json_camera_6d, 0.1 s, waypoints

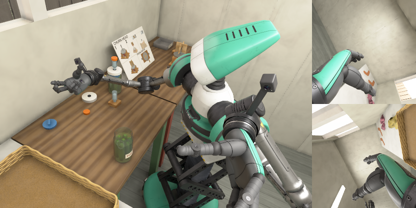R -319 -105 773, 22 -18 -96, -71 65 -28, 96, tips 15 -12 123, 24 105 124, 6 106 125, -10 40 66, -21 39 60. L 71 114 305, -88 20 -44, -44 -69 57, 96, tips 15 12 123, 21 -106 124, 4 -106 125, -13 -107 122, -28 -104 102. Base. Camera 880, 11 -77 -63
{"right": {"position": [-0.319, -0.105, 0.773], "rotation": [-0.672, -0.740, -0.019, -0.707, 0.649, -0.281], "gripper": 0.096, "thumb": [0.015, -0.012, 0.123], "index": [0.024, 0.105, 0.124], "middle": [0.006, 0.106, 0.125], "ring": [-0.010, 0.040, 0.066], "little": [-0.021, 0.039, 0.060]}, "left": {"position": [0.071, 0.114, 0.305], "rotation": [0.191, -0.699, -0.689, -0.445, -0.688, 0.574], "gripper": 0.096, "thumb": [0.015, 0.012, 0.123], "index": [0.021, -0.106, 0.124], "middle": [0.004, -0.106, 0.125], "ring": [-0.013, -0.107, 0.122], "little": [-0.028, -0.104, 0.102]}, "base": [0.000, 0.000, 0.000]}

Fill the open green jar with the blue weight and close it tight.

{"right": {"position": [-0.396, -0.119, 0.790], "rotation": [-0.878, -0.325, 0.351, -0.444, 0.827, -0.344], "gripper": 0.096, "thumb": [0.015, -0.012, 0.123], "index": [0.023, 0.106, 0.124], "middle": [0.006, 0.106, 0.125], "ring": [-0.010, 0.040, 0.066], "little": [-0.021, 0.039, 0.059]}, "left": {"position": [0.071, 0.115, 0.306], "rotation": [0.190, -0.699, -0.689, -0.444, -0.687, 0.574], "gripper": 0.096, "thumb": [0.015, 0.012, 0.123], "index": [0.021, -0.106, 0.124], "middle": [0.004, -0.106, 0.125], "ring": [-0.013, -0.107, 0.122], "little": [-0.028, -0.104, 0.102]}, "base": [0.000, 0.000, -0.001]}
